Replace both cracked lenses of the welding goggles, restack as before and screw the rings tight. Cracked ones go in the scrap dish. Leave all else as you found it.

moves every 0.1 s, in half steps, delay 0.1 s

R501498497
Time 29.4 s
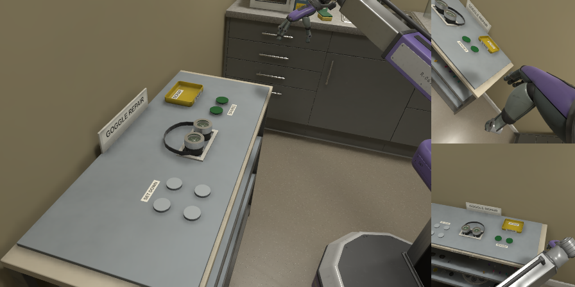C537 R587603570500600500400500502093t515490622i521603619m504605623r487605619l472601598e626561553

B505499500
B517497500
B532494500
R494502501 B545492500
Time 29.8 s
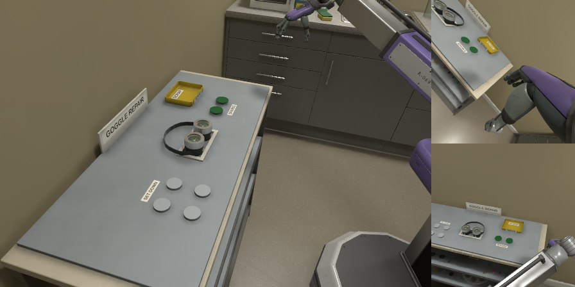C537 R583602571500600500400500502093t515490622i521603619m504605623r487605619l472601598e624561553

B551490499
B551490499
B544492500
B531495500
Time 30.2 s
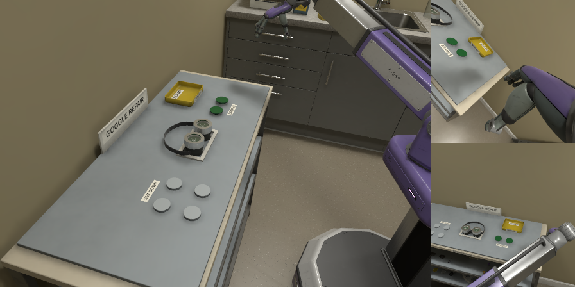C537 R562603576500600500400500502093t515490622i521603619m504605623r487605619l472601598e605561558

B515498500
hold
hold
hold
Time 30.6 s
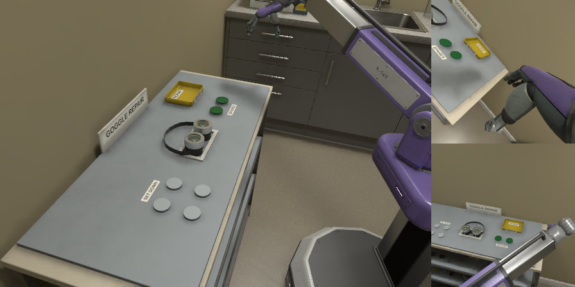C537 R557603577500600500400500502093t515490622i521603619m504605623r487605619l472601598e596561559

hold
hold
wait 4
R501500497e500500500
hold
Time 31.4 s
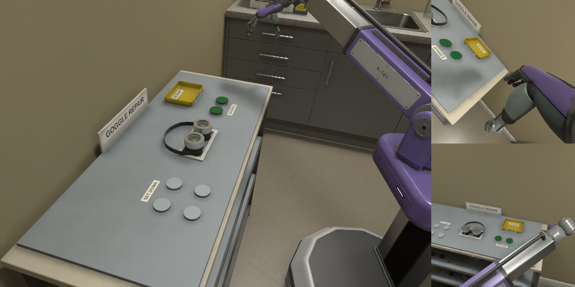C537 R557603577500600500400500502093t515490622i521603619m504605623r487605619l472601598e596561559

Re500498500
R500502500e500498500
Re500494500
Re500496500
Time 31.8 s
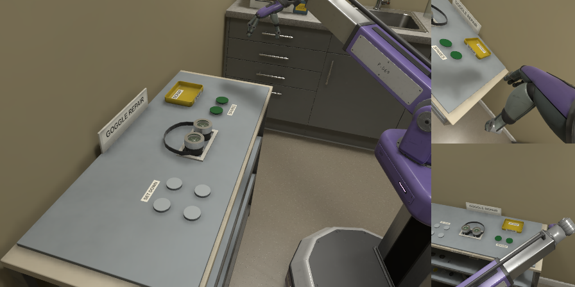C537 R557603576500600500400500502093t515490622i521603619m504605623r487605619l472601598e596560559

R501500497e501496497
Re501496497
Re501496497
Re502494499
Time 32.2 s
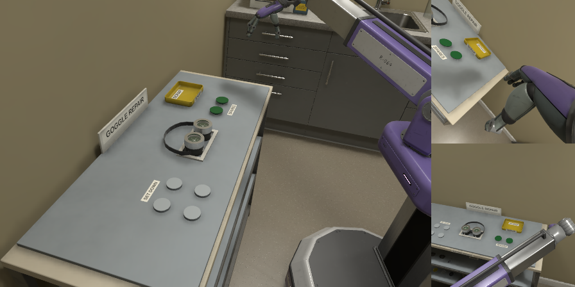C537 R557603577500600500400500502093t515490622i521603619m504605623r487605619l472601598e597559558

Re502494499
Re502492499
Re502494499
Re502492499
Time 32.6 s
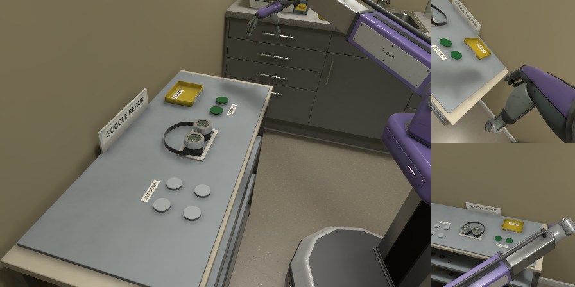C537 R557603577500600500400500502093t515490622i521603619m504605623r487605619l472601598e597558558

Re500492500
Re499494498
R502496499e502492499
Re502494499
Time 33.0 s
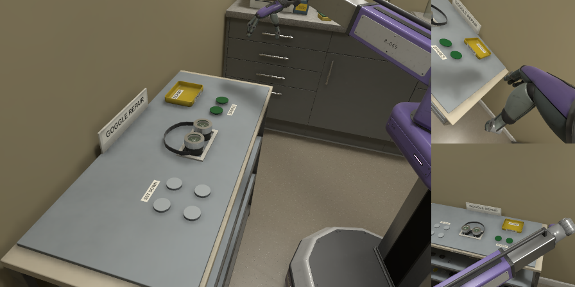C537 R557603577500600500400500502093t515490622i521603619m504605623r487605619l472601598e597557558

Re499494498
R499496498
hold
hold
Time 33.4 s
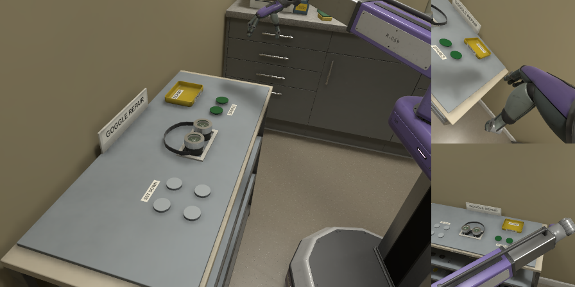C537 R557603577500600500400500502093t515490622i521603619m504605623r487605619l472601598e597556558

hold
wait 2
Ri501500500r500490503l500497501
Ri502500500m501500500r500466500l501481506
Rm502500500r502438482l505453501
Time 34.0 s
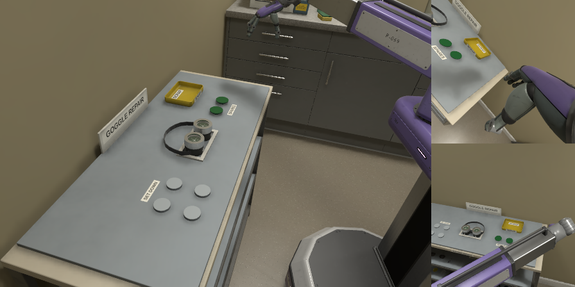C537 R557603577500600500400500502093t515490622i522603619m504605623r487600621l472600599e597556558

Ri502500500m502500500r503441465l509439479
Rr504460459l509452470
Rr503485473l507476472
Rl503493485
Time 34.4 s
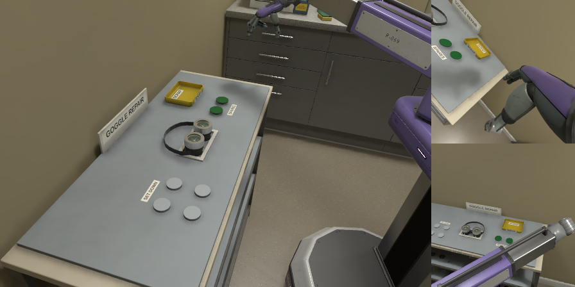C537 R557603577500600500400500502093t515490622i524603619m506605623r491534586l480536581e597556558

Rt500501500m500499500r500499495l502498493
R499500494500502500500t500504500i500497501m500496500
R495502487500506500500t500508500i500494502m500492500
R488504472500516500500t500510500i500491503m500490500
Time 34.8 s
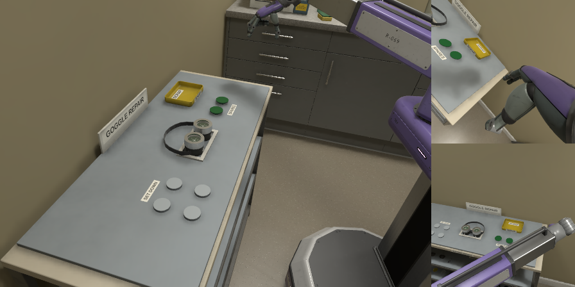C537 R557603576500600500400500503093t515493622i524602620m506603623r491532579l481533571e597556558

R480508458500526500500t500511500i500492502m500489500
R469512437500536500500t500511500i500491502m500489500
R461516421500546500500t500504500i500496501m500495500
R454520404500554500500t500503500i500496501m500496500
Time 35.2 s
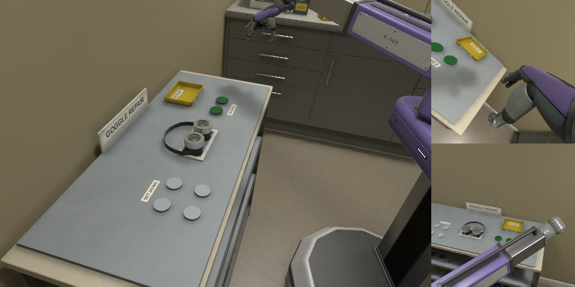C537 R552605568500600500402500521070t515505622i524591622m506590623r491532578l481533571e594557548

R450522395500560500500i500496500
R448522392501562502500t500502500
R445522391501564502500t500504500i500498500m500496500
R445522391501564502500t500499500m501500500
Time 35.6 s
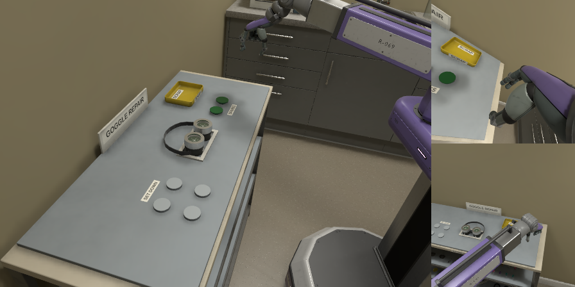C537 R543610549500600500417500556065t515507622i524587623m506587623r491532578l481533571e587561522

R445524391500564500500t499500500
R446524393500566500500t500499500
R446524393500566500500
R446522393500564500500
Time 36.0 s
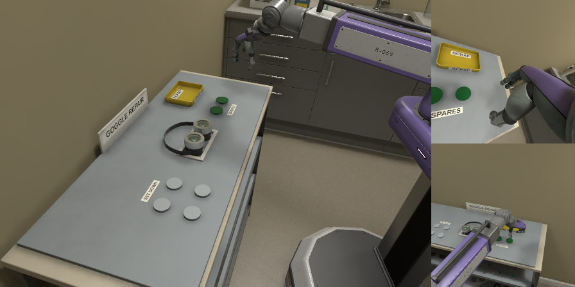C537 R532614528500600500447500585064t515508622i524587623m507587623r491532578l481533571e574565496

R446522393500564500500m499500500
R447524395500564500500
R447524395500564500500
R447524395498564501500
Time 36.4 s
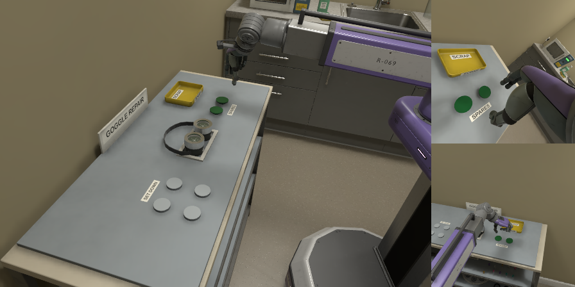C537 R522619508500600501486499599064t515508622i524587623m506587623r491532578l481533571e556569475

R446524393497564499500
R446524393497564499500
R446524393497564499500
R449522398497562499500
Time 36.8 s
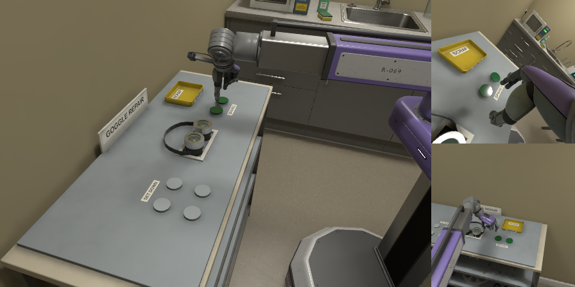C537 R512624488500600501528499596064t515508622i524587623m506587623r491532578l481533571e536573458

R453522405497558499500
R461518421497550499500
R470514439497538499500
R479508459496528500500
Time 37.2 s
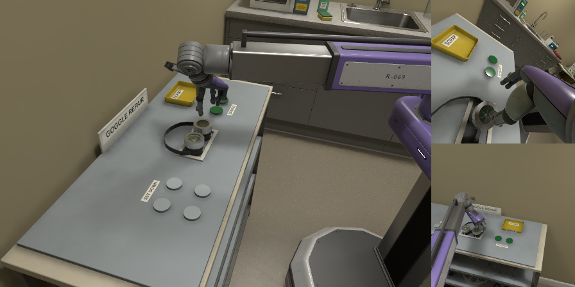C537 R504628470500600502559499580064t515508622i524587623m506587623r491532578l481533571e517577445

R485506472496520502500
R492502484498512501500
R497502490
R498500496499502498500
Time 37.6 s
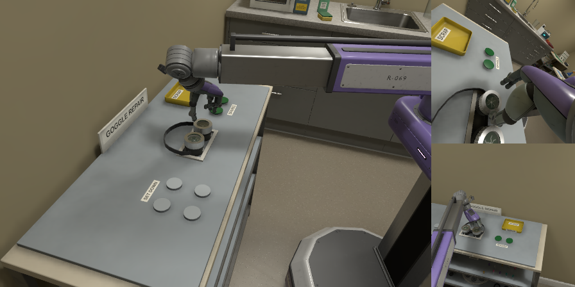C537 R501629465500600501569500573064t515508622i524587623m506587623r491532578l481533571e510578441

hold
hold
R503498501498500501500
hold
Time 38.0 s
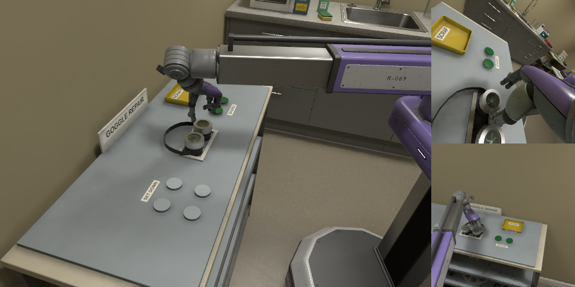C537 R500629465501600500569499572064t515508622i524587623m506587623r491532578l481533571e509578441

hold
hold
hold
R504496503
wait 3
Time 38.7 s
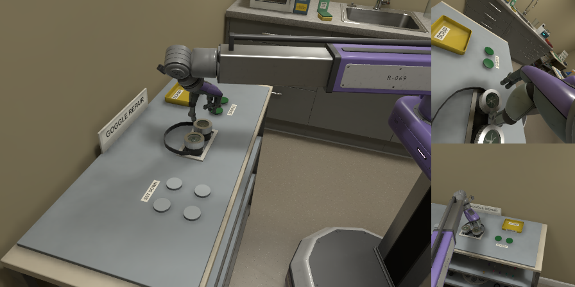C537 R500629465500600500569500572064t515508622i524587623m506587623r491532578l481533571e509578441

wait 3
R503504501500504500500
R503512501501506502500
R501526502501508502500
R501538502500508500500
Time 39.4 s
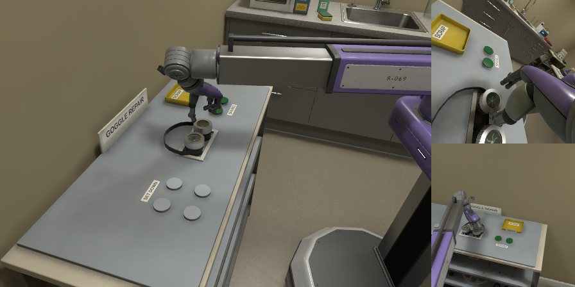C537 R501630465500600500571500571064t515508622i524587623m506587623r491532578l481533571e509579441

R499540503500506500500
R500536504500506500500
R502524504
R501516502
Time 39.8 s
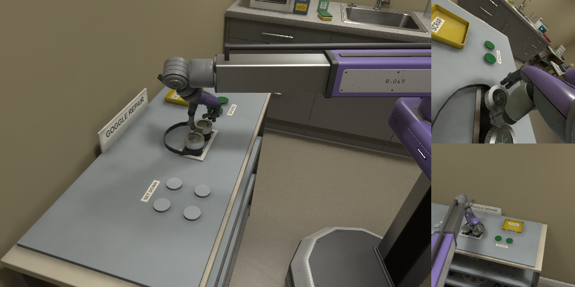C537 R500638465500600500574500567064t515508622i524587623m506587623r491532578l481533571e508585442

hold
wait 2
Rt500504500i500496500m500497500
Rt500505500i500494500m500495500
R503498501t500505500
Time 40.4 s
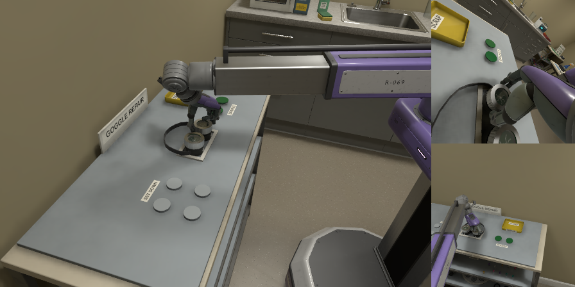C537 R500639465500600500574500567063t515508622i524586623m506587623r491532578l481533571e507587442

Ri500494500m500495500
R503498501t500501500i499500500m500495500
Rt500503499i499496500m500497499
Rt501516498i499491500m500493499r500499496l501499497
Rt502527494i499485499m500487497l502499496
Rt502529493i499484499m500485497r500499496
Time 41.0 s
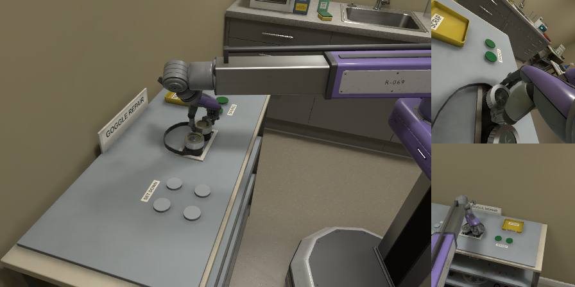C537 R500639465500600500574500567053t515513622i524581623m506582623r491531577l482532569e507587443

Rt502530492i498482498m500483496r500499496l502500496
Rr500499496l502499496
Ri498482498r500499496
Rr500499496l501499496
R503498501500498500500
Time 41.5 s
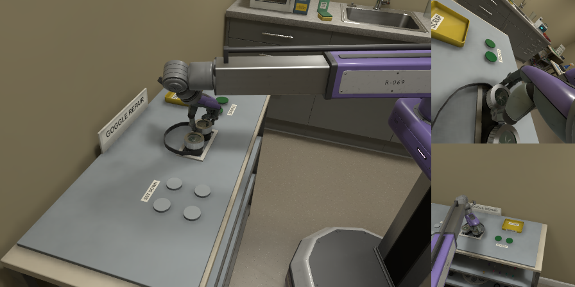C537 R500639465500600500574500567052t515514622i524580623m506581623r491530572l483530563e507587442

R503498501500482500500r500499496l501500497
R503498501500460500500r500499496l500500497
R503498501500432500500
R503498501500410500500t502530492r500500496
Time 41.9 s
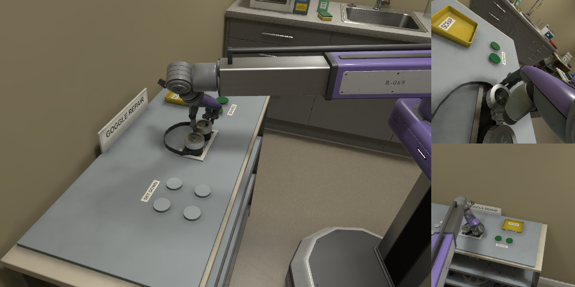C537 R500639465500600500562500578052t516514622i524581623m506581623r492528568l483530559e510587441

R503498501501394502500r500500496l501501499
R503498501501386502500
R503498501501382502500
R503498501500382500500
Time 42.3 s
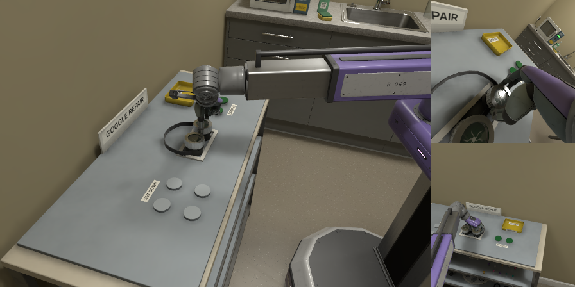C537 R500639465500600500500500600052t516514622i524581623m506581623r492528565l483531557e527587437

R503498501498382501500
R503498501499382503500
R503498501499382503500t501529492m500484496r500501497
R503498501499380503500
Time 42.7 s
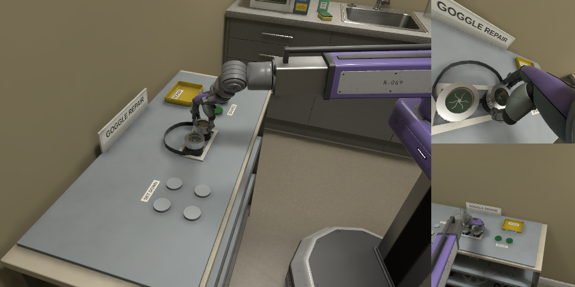C537 R500639465501600499430501572052t516514622i524581623m506581623r492528565l483531557e545586444

R503498501499382503500
R501498502499382503500
R502498504498382501500
R501498502498382501500
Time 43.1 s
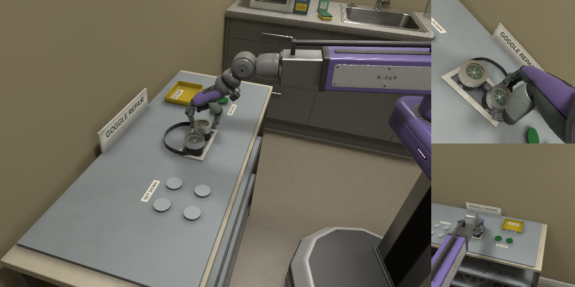C537 R500639465501600500400501504052t516514622i524580623m506581623r492529564l483531556e552586460

R501498502498380501500
R501498502496380502500
R499498503497380499500
R498498501497380499500
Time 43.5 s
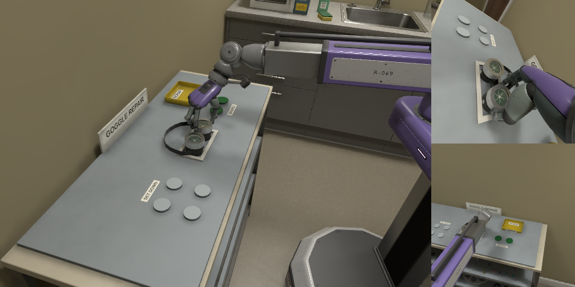C537 R500639465500600501425501434052t516514622i524580623m505581623r492529564l483531556e544586476

R500498500497380499500
R500498500497382499500
R500498500499386498500t500528492i498483498
R500498500499394498500
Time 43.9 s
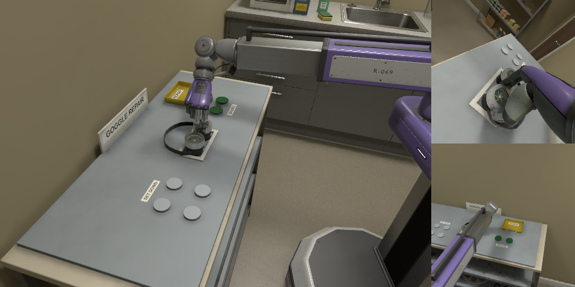C537 R500639465499600501492501400052t516514622i524580623m505581623r492529564l483531556e525587485

R500498500499412498500
R500498500499434498500t500522495i499487499m501489498r500500499
R500498500501462497500t500507499i500496500m500496499l500500501
Rt500499500i500501500m500501500r499500500l499500500
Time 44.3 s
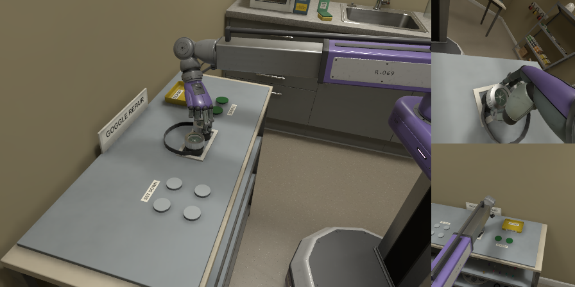C537 R500639465499600500543501410052t515514622i524581623m506581623r492529564l483531556e510587482

Rr500500499l501500500
R503496501500504500500t500499500i499500500r500500499l501500500
R503492501498516501500t500499500i499500500m500501500r501500500l501500500
R503490501498536501500t500497500i500503500m500503500
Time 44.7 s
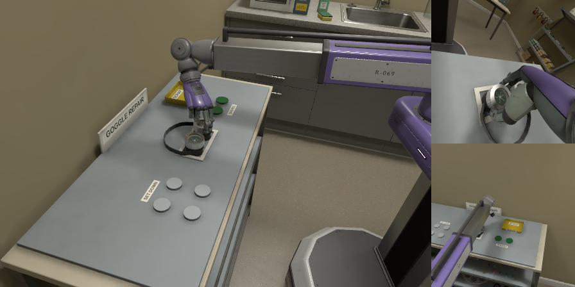C537 R500639465500600501545501411056t516512622i524583623m506583623r492529564l483531556e508587481

R503492501500566500500t500495499i500506500m500506500r500500503l500500502
R503494501500596500500m500504500r499500503l500500508
R503496501500612500500t499498500i500502500r499501509l500499509
R503498501500616500500t499501500l499501509
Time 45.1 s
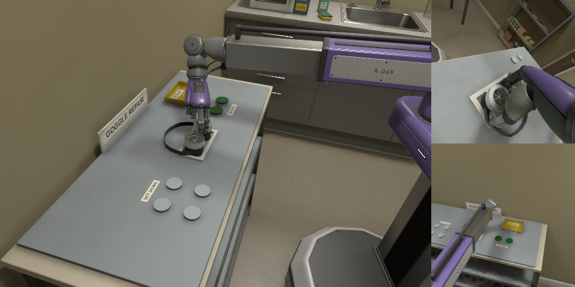C537 R500638465501600501501501400066t516507622i524588623m506588623r492529568l483531560e517586484

R503498501500616500500l500501504
R502498499499618503500m501500500r499501503l500501502
R502498499501618502500r499501503l500501502
R504498498501616502500
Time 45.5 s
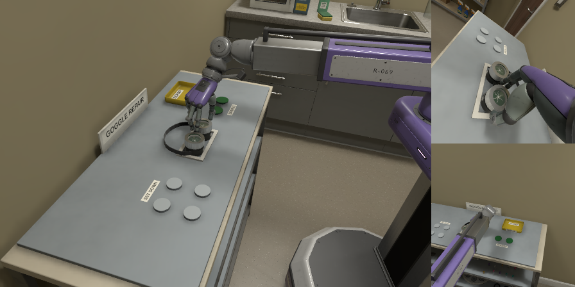C537 R500638465502600500432501427064t515508622i524587623m506588623r492530575l482531566e537585481

R503498501501616502500r500501502l500501502
R503498501502618504500l500501502
R502498499504616503500
R501498497503616501500l500500503
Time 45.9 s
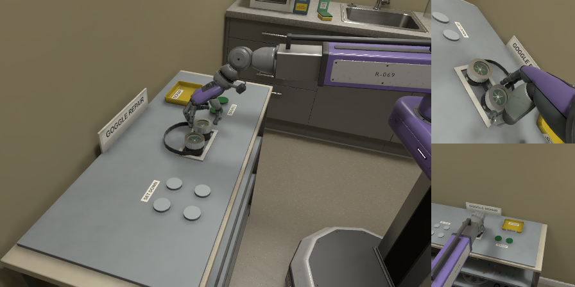C537 R500638465501600499400501494064t515508622i524587623m507588623r491531577l482532568e551585467

R501498497503618501500l500500501
R500498500503618501500l500500501
R501498502503618501500l500500501
R501498502503618501500
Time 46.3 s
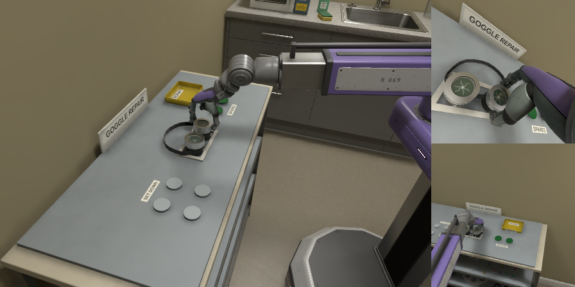C537 R500638465501600498423502564064t515508622i524587623m507588623r491531578l482532570e550585450

R501498502504618500500
R501498502504618498500
R501498502504618498500
R500498500501618497500
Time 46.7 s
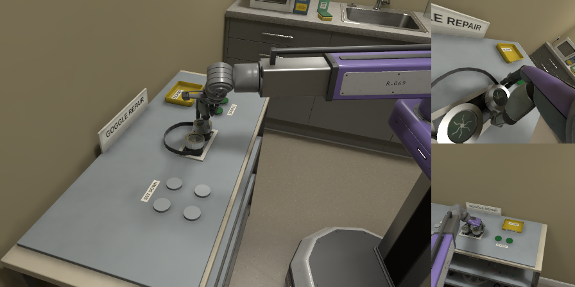C537 R500638465499600499488501599064t515508622i524587623m507588623r491531578l482532570e536585439

R500498500501618497500
R501498502501614497500t500501500i500499500m500498500
R501500502501592497500t500503500i499498500
R501504502501564497500t501512499i499494500m500494499r500499496l501500498
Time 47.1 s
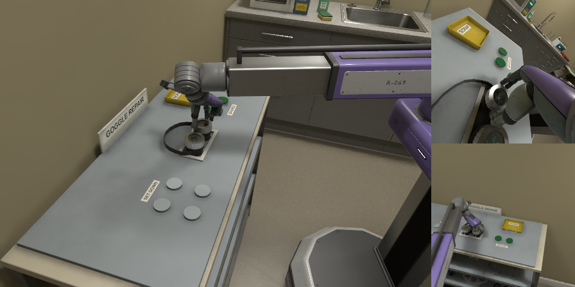C537 R500638465499600500558501581063t515508622i524587623m507587623r491531578l482532570e515586439

R502504499499534498500t500502500i500498500m500498500r500499500l501500501
R503502501499514498500t500500501i500496500m500495500r500500501
Rt500501500i500498500m500498500r500500501l500500502
Rt501514498i499492500m499492499r500500497l501500498
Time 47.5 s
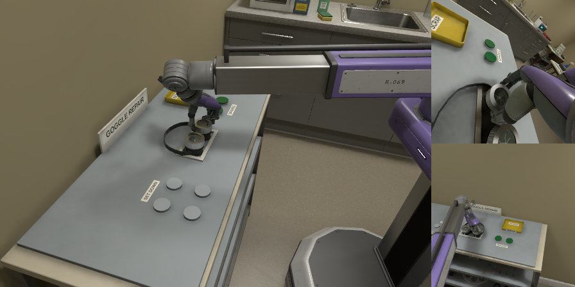C537 R500639465499600500574500567057t515511622i524583623m507583623r491531578l482532570e508586442

Rt502526495i499487500m499487498r500499496l501499496
Rt502529493i499485499m499485497r500499496l502499496
Rt503529493i499484498m500483496r500499496l502499496
Rt503530492r500499496l502500496
Rr500499496l501500496
